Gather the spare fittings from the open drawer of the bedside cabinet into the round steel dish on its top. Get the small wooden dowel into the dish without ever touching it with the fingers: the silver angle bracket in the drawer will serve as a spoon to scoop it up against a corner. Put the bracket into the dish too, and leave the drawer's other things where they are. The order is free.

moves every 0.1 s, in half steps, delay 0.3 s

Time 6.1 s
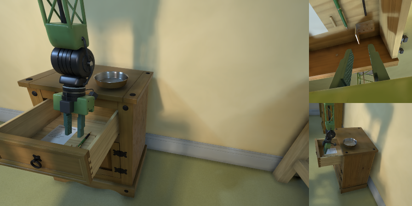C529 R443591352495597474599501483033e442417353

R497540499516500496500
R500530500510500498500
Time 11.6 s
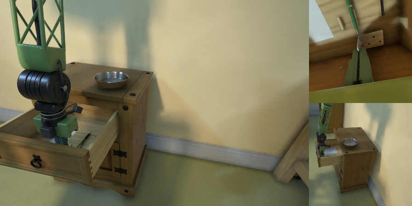C529 R433606351499600500597501477001e436428362

R493496554508558504500
R496496551508556504500
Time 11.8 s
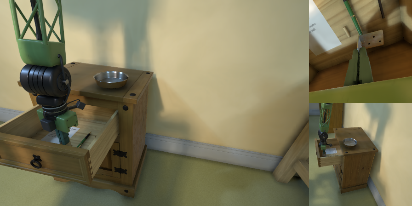C529 R431604356499600501592501460001e434425361

R496494546508556505500
R499494543511556507500
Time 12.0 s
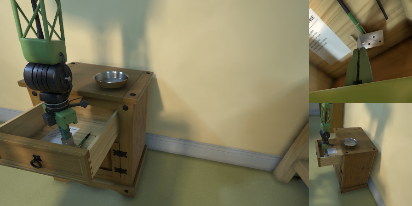C529 R430604363499600503581503441001e431425361

R502492540512556508500
R504492539512556510500
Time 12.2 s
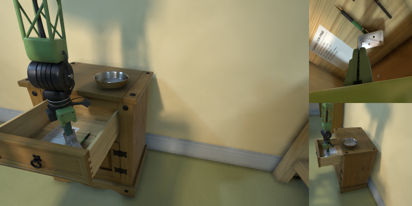C529 R430603367498600506570505429001e430424361

R505492537512558510500
R504494533511558507500
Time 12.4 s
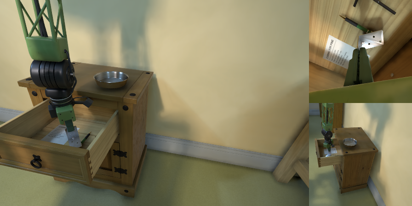C529 R430603372497599511549511414001e430424361

R503496531510558503500
R503502525508550499500
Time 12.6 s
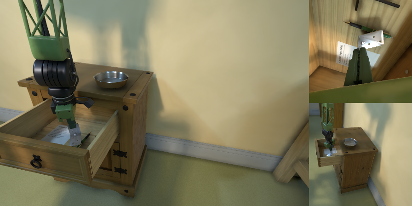C529 R430602377496599516529517406001e431424360

R501510515506538498500
R500518504504522499500
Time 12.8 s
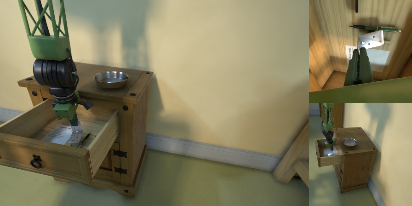C529 R430601380498598521507521402001e431424360

R499522498
R499516498500502500500
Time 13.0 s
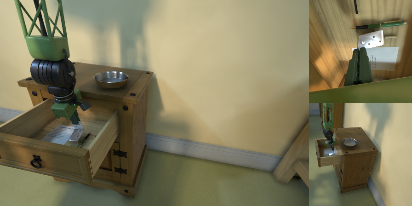C529 R431601382501597523493523403001e429424361

R500506500
hold
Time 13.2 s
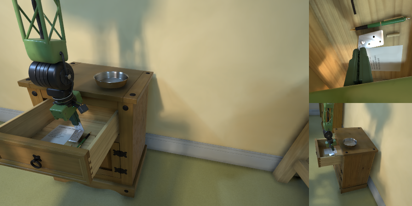C529 R430604383504597524484524404001e427426362

hold
hold
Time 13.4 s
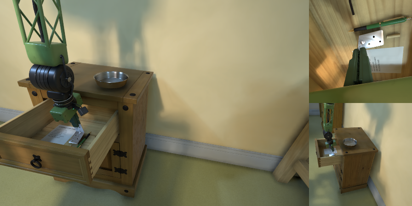C529 R430605383504597524483524404001e427428364

hold
hold
R500498500
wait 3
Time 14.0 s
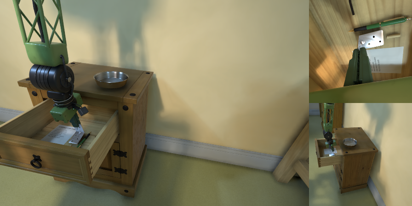C529 R431605383504597524483524404001e427428364

R499502492
R497504482
R495504470498500501500
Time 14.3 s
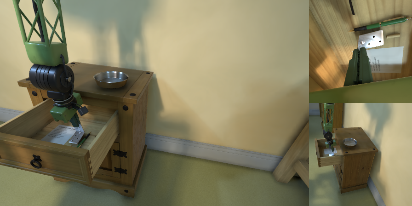C529 R431605383504597524483524404001e427428364

R493502460
R492502456496500501500
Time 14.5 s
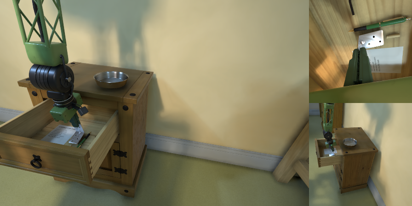C529 R430605382504597524483524404001e427428364

R491502454
R491502454496500501500
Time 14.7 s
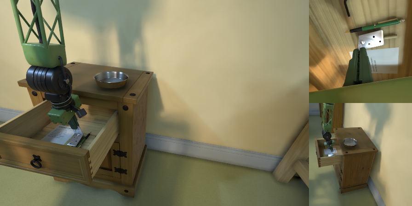C529 R430606379504597523483524404001e427429364

R493500458
R492500467496500500500
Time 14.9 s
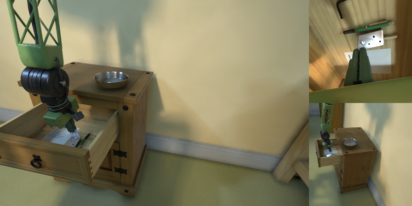C529 R429606374504597522483523404001e427429364

R489502476496500500500
R484502487
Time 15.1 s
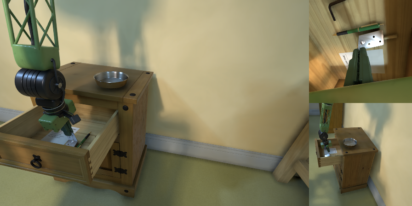C529 R428606369503598521483522404001e427429364

R481500494498500501500
R478500498
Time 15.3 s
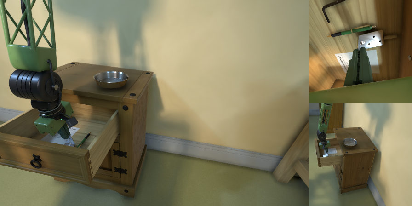C529 R428606365503598520483521404001e427429364

R477502496
R478502491496500501500
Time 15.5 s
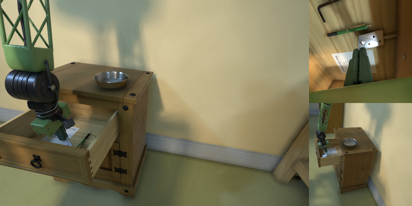C529 R426606364504598519483520403001e425429365

R481502488494500500500
R487502488
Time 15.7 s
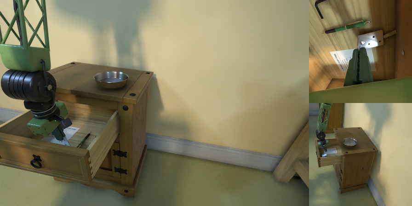C529 R424606364503598520483520403001e423429365

R494502489
hold
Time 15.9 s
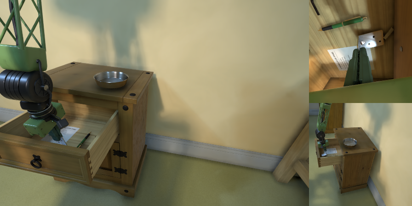C529 R421607363503598519483519403001e420430365

R499500496
R499500498
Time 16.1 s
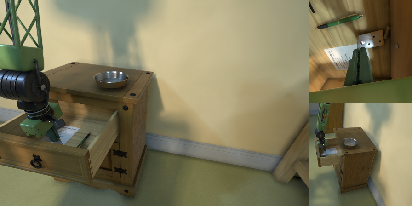C529 R419607361503599517483517403001e418430365

hold
hold
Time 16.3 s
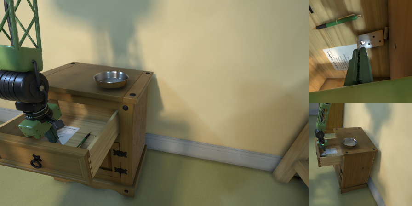C529 R419607361503598517483517403001e418430366

R506502498
R511502496
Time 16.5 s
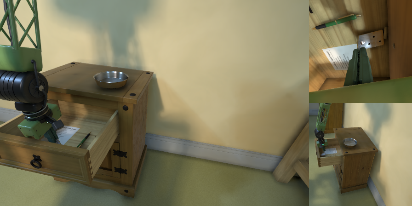C529 R419607361503598517483517403001e418430366

R512502493
R509502490
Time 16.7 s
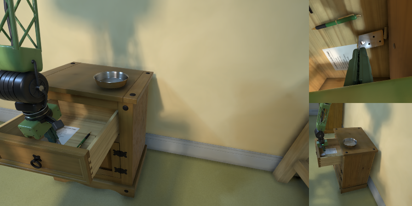C529 R419607361503599517483517403001e418430366

R504502488
R502500489
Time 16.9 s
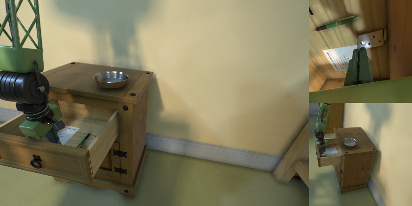C529 R420607360503599517483517403001e420430366

R502502489498500501500
R503504490496500501500
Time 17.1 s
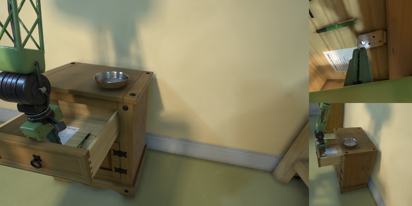C529 R422607359503599517483517403001e421431366

R504506499488500502500
R505510502478500504500
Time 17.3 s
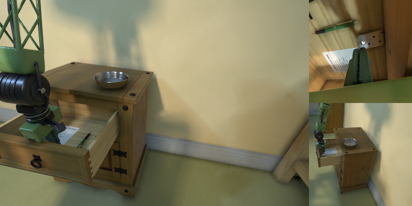C529 R422607358503599517483517403001e421431366

R504508505474500504500
R501502504474500504500
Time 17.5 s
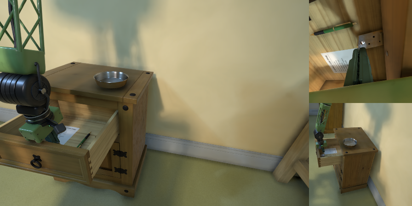C529 R422608357502599516483516403001e422431366

R500496504474500504500
R502492506475500503500
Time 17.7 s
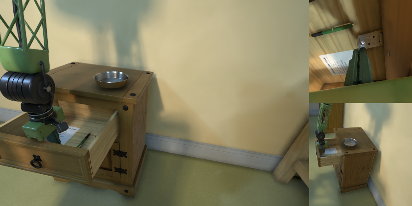C529 R422609358501600508483508402001e423431365

R504486509478500504500
R503482514482500504500
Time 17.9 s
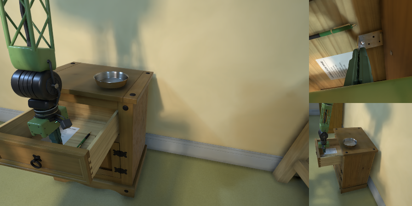C529 R423609358500600498483498402001e423430365

R501482515489500504500
R500484513
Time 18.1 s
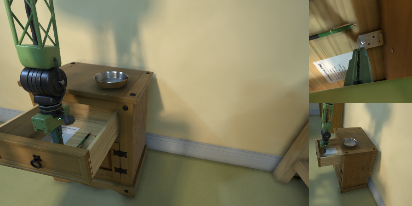C529 R423608359499599489483489402001e423430365

R501490508
R501496502
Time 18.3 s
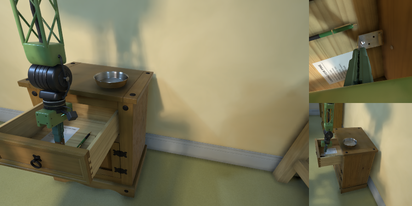C529 R423606360497598482483482403001e424429364

hold
hold
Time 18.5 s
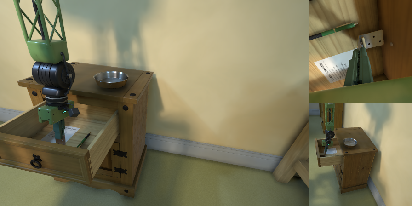C529 R423605361496598480483479404001e424428364

R501490502
R504476505
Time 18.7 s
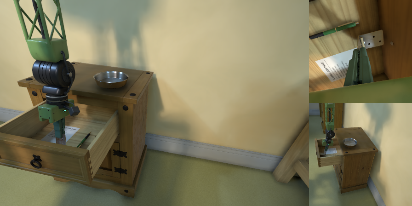C529 R423604362496598480483479404001e424427363

R505456509498500501500
R509438512
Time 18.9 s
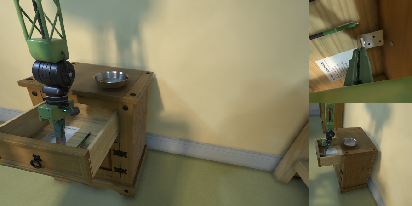C529 R423604362496598480483480404001e424427363

R510418515
R513406517
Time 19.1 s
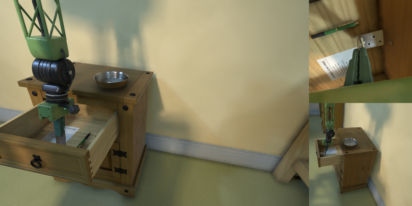C529 R424602362496598480483480404001e425425362

R513400517
R514398520
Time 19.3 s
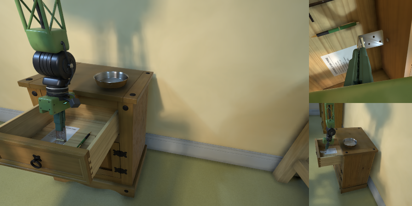C529 R425595363496598479483479404001e425419358

R518402525497500499500
R523406532
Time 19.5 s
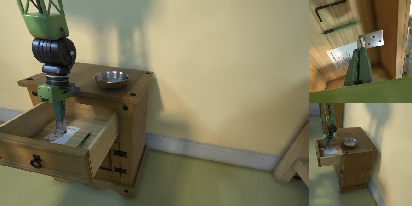C529 R426585365496598479483479404001e425411352

R528414545498500501500
R534424556
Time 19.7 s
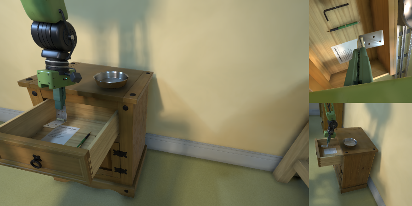C529 R427574367496598479483479404001e425402345

R541440568
R546452577
